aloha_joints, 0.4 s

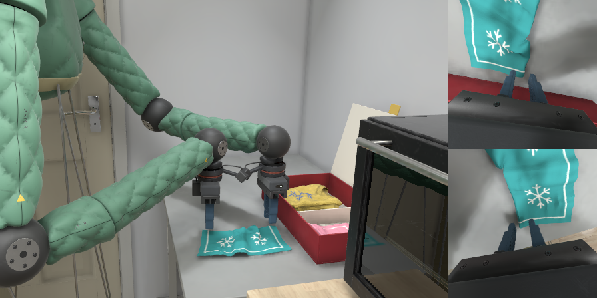R joints -6 19 -27 119 14 -104 47, 465 -138 44, -1 0 -100, -24 -97 0, 28. L joints 36 9 -68 87 36 -93 -120, 634 -152 44, 0 0 -100, 9 100 -1, 28. Torso joints 938. Base. Camera 199 -1071 506, 30 92 -26, 95 -31 1
[0.623, 0.160, -1.183, 1.517, 0.629, -1.621, -2.100, 0.25, -0.113, 0.334, -0.479, 2.080, 0.245, -1.813, 0.828, 0.25, 0.938, 0.000, 0.000, 0.000]

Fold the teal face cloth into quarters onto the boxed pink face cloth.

[0.623, 0.159, -1.184, 1.515, 0.628, -1.619, -2.100, 0.25, -0.115, 0.336, -0.479, 2.081, 0.245, -1.810, 0.827, 0.25, 0.938, 0.000, 0.000, 0.000]
